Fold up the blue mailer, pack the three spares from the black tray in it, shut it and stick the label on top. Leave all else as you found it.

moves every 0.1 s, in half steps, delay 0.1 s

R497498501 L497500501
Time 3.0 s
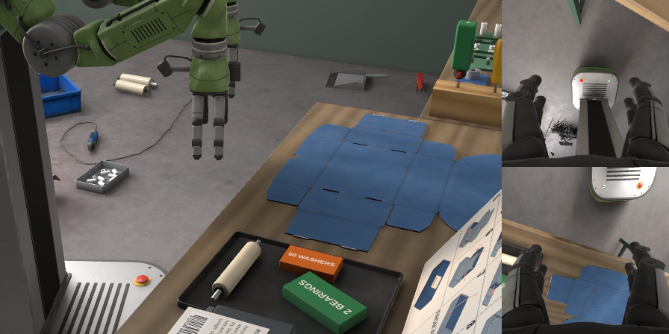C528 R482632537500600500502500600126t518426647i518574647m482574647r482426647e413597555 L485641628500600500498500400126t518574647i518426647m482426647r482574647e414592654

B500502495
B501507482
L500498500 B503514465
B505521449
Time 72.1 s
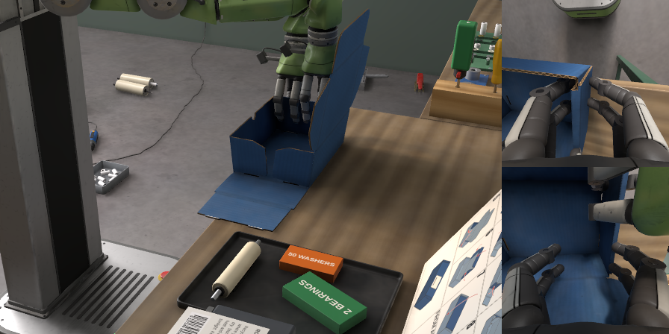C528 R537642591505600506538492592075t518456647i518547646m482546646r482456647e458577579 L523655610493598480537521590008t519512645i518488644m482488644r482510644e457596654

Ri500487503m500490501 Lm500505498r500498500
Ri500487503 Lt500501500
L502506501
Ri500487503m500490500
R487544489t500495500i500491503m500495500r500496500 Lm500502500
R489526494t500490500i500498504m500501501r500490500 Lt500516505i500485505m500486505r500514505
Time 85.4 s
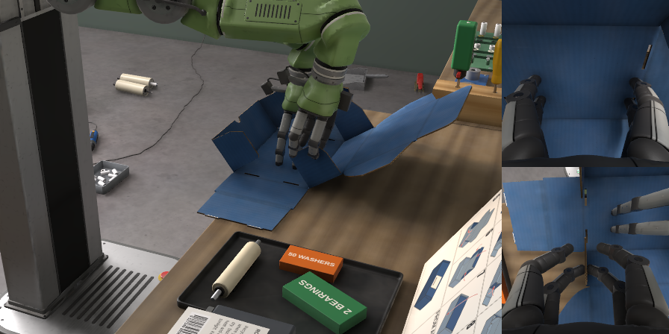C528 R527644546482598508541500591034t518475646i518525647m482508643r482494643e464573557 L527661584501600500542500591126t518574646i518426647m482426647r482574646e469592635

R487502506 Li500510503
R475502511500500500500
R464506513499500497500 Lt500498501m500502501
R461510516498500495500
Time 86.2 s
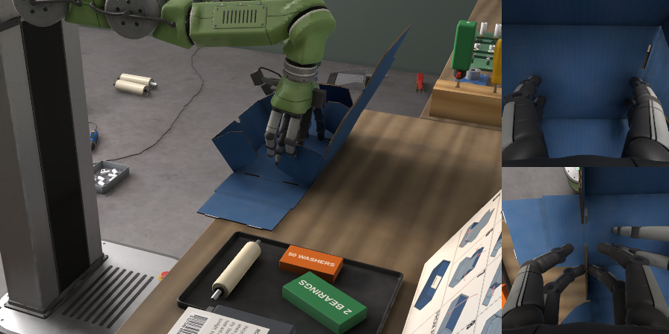C528 R516646550489599505541500591034t518475646i518525647m482508643r482494643e449582562 L527661584501600500543499591126t519574647i518426646m482426647r482574646e469592635

R475524511493500485500
R481520506494500487500
R490514503 L495524502510496497500m500502500
R496508501 Lt499498500
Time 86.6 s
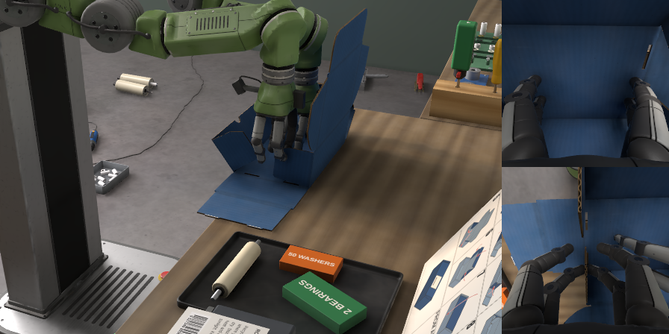C528 R512649552500600500541500591034t518475646i518525647m482508643r482494643e437589565 L527661584501600500542499591126t519574647i518426646m482426647r482574647e469592634

R500504500500500500500 Lm500501500
hold
Li500510504m500501501
L494516504
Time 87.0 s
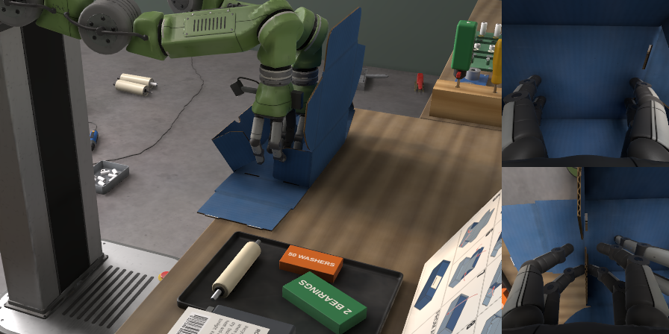C528 R511650552501600500541500591034t518475646i518525647m482508643r482494643e435590566 L527661584501600500542500591126t518574646i518426646m482426646r482574647e469592634

R501502498 L489482509506496500500t500498501r500498500
L482440515502496501500
L482404517498498499500t501500500i500504501r500500499
L475392519t501501500i500494498m500499500
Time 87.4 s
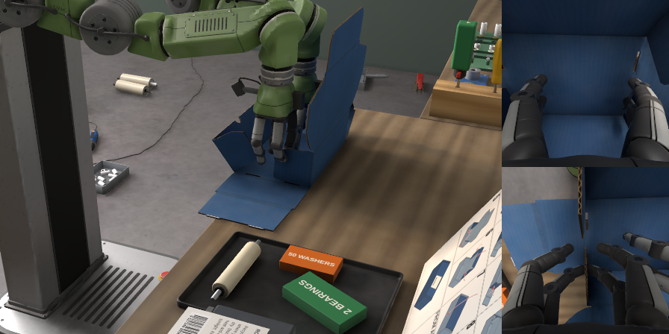C528 R512650552501600500541500591034t518475646i518525647m482508643r482494643e435590566 L525654586500600500541500591122t518572647i518435650m482427647r482572647e467591636

L460402524i500492497r500502500
L444416529i500493497
L423440535501500503500e449488540
Re503498499 L407462536499498502500e440510547
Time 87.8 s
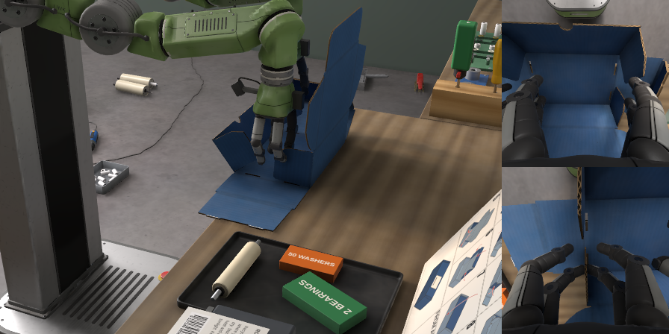C528 R512650552501600500541500591034t518475646i518525647m482508643r482494643e435590566 L516635591501600499541500591126t519573647i518428647m482426647r482575647e460585642

L399486535496496505500t500501500i500499500
L396504532491494508500
L395516530487494508500
L398528527486492510500
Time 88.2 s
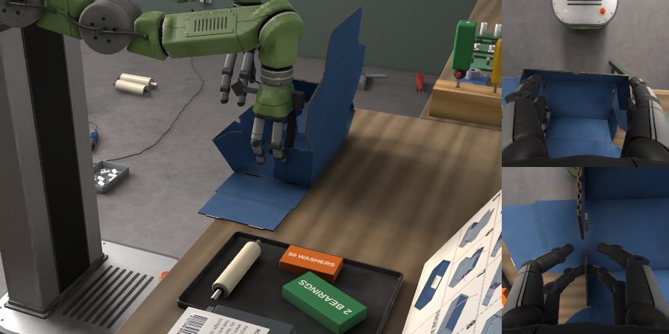C528 R512650552501600500541500591034t518475646i518525647m482507643r482494643e435590566 L495634597499600494538506592126t519574647i518426647m482426647r482574647e446587653

L406544517483490511500
L415560507481490513500
L437580493481490513500
L458592481481490513500
